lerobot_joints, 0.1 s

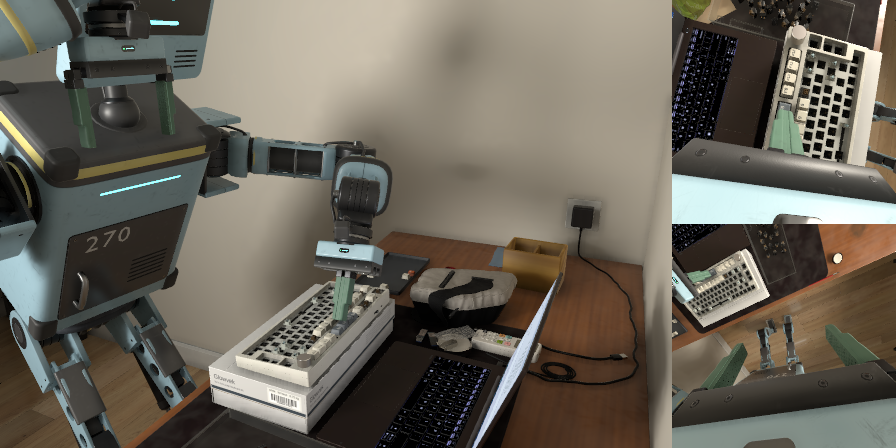R joints 157 32 -78 95 -53 115 -105, 400 -149 1216, 1 0 -100, 0 -100 0, 110. L joints 112 42 -84 100 -88 63 -24, 554 106 879, 14 -48 -87, -98 -18 -6, 0. Torso joints 361. Base. Camera 1073 -561 1319, -59 75 -31, 79 61 -2
{"right_j1.pos": 157.2, "right_j2.pos": 32.1, "right_j3.pos": -77.9, "right_j4.pos": 95.0, "right_j5.pos": -53.1, "right_j6.pos": 115.4, "right_j7.pos": -105.0, "right_grip.pos": 100, "left_j1.pos": 111.6, "left_j2.pos": 41.6, "left_j3.pos": -83.5, "left_j4.pos": 100.4, "left_j5.pos": -87.8, "left_j6.pos": 63.2, "left_j7.pos": -24.3, "left_grip.pos": 0, "t1.pos": 360.6, "forward.pos": 0.0, "left.pos": 0.0, "turn_left.pos": 0.0}

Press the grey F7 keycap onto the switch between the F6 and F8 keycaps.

{"right_j1.pos": 157.2, "right_j2.pos": 32.1, "right_j3.pos": -77.9, "right_j4.pos": 95.0, "right_j5.pos": -53.1, "right_j6.pos": 115.3, "right_j7.pos": -105.0, "right_grip.pos": 100, "left_j1.pos": 111.6, "left_j2.pos": 41.6, "left_j3.pos": -83.5, "left_j4.pos": 100.4, "left_j5.pos": -87.8, "left_j6.pos": 63.2, "left_j7.pos": -24.3, "left_grip.pos": 0, "t1.pos": 360.6, "forward.pos": 0.0, "left.pos": -0.1, "turn_left.pos": 0.0}
